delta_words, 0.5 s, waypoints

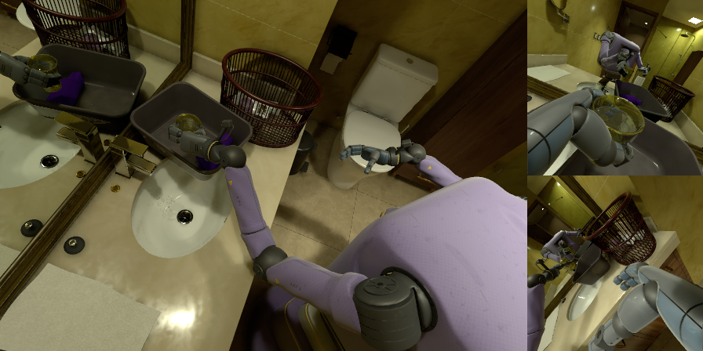R 492 748 590, -77 19 -61, -52 36 77, 83, tips 17 -11 104, 26 92 107, 7 92 107. L -55 728 607, -19 50 85, 98 0 21, 49, tips 16 -8 105, 26 -73 106, 7 -73 106. Camera 937, 20 82 54, 97 -23 0

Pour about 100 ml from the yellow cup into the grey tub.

R right 0 tipaway 0 L right 35 down 21 away 16 tipnear 10 cw 2 tipleft 6 close 15t502471495i500522495m500513498
